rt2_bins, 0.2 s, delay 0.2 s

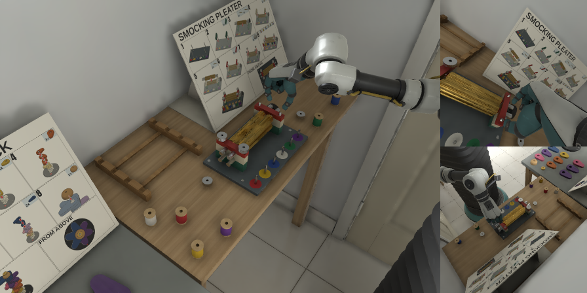R 460 -456 118, 1 0 -100, 80 -60 1, 23, tips 15 21 124, 16 73 126, 6 44 74, -10 40 66, -21 39 60. Base. Camera 536 402 789, 6 -70 -71, -99 -12 3

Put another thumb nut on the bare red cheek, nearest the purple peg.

0 106 106 116 128 128 102 194 128 128 128 128 128 128 128 128 128 128 128 128 128 128 128 128 128 128
